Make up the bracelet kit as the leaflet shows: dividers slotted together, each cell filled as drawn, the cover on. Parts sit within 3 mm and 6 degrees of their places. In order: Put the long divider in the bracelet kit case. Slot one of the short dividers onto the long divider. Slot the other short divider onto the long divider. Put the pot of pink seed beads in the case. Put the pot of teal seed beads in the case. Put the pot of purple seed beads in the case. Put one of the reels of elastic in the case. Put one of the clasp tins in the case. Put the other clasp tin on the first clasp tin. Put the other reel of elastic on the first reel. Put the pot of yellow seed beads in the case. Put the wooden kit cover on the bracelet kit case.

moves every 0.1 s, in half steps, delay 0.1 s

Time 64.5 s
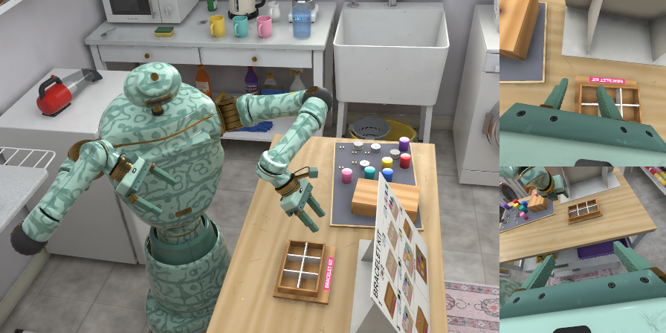C537 R420730521577562484477504403110e331737501 L523762523555580475459500409054e535707593

L547506591499518497500
L547506591499518497500
L547506591499518497500
L547506591500518496500
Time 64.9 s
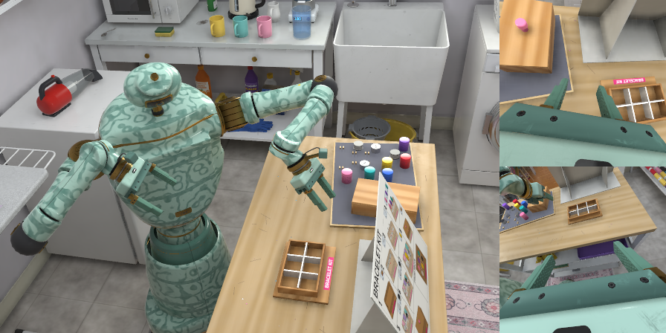C537 R420730521577562484477504403110e331737501 L533762542553578467447499415054e543713619

L550506590498518495500
L549506588499518497500
L551506589499518497500
L551506589499518497500
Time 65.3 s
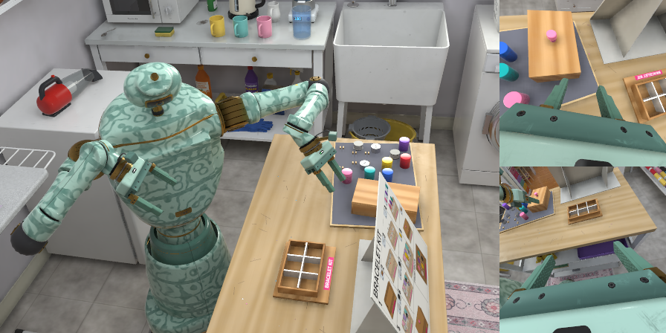C537 R420730521577562484477504403110e331737501 L542761561550576458435500424054e540730650

L547506591498518496500
L542506593498518496500
L537514592499518497500
L535526584499518497500e411560560
